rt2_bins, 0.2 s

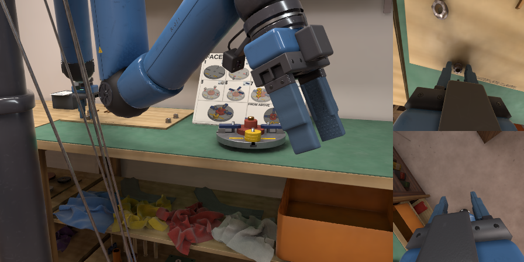R 195 -574 226, 14 -43 -89, -95 -31 0, 57. L 177 607 27, 0 0 -100, 75 -66 0, 33. Base. Camera -117 -852 337, 46 85 -26, 88 -48 -1

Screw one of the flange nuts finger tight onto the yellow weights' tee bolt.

0 128 128 128 128 128 128 100 128 128 127 128 128 128 255 128 128 128
